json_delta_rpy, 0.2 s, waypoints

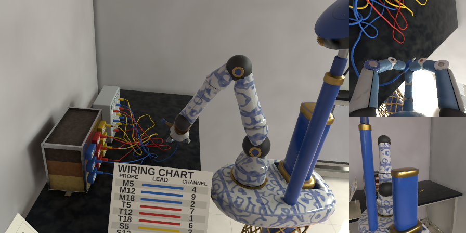R 334 -279 131, -5 -64 -76, -90 -30 32, 11, tips 0 -14 132, 10 6 131, -11 9 132. Base. Camera 595 962 990, -16 -85 -50, -99 15 7

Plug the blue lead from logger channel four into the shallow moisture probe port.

{"arm": {"position": {"x": 27.2, "y": 14.6, "z": 13.2}, "rotation": {"roll": -3.0, "pitch": 0.3, "yaw": 10.0}, "grip": 0.05, "thumb": {"thumb_x": 0.0, "thumb_y": 1.3, "thumb_z": -0.5}, "index": {"index_x": -0.5, "index_y": -0.4, "index_z": -0.1}, "middle": {"middle_x": 2.5, "middle_y": -2.4, "middle_z": -2.0}}}
